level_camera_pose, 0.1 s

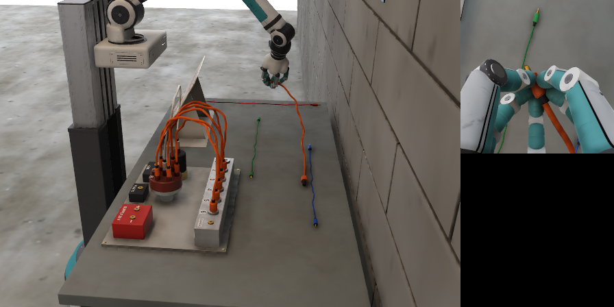R 168 610 1977, -10 86 49, 70 41 -58, 16, tips 0 -16 144, 12 -4 146, 11 12 144, -10 12 144, -12 -4 146. Base. Camera 832, 0 42 91, 100 0 0
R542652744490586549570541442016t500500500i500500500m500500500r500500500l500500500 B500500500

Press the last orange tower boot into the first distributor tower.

R536646737489588547581536453001t500507496i477510482m484487487r517488487l522509483
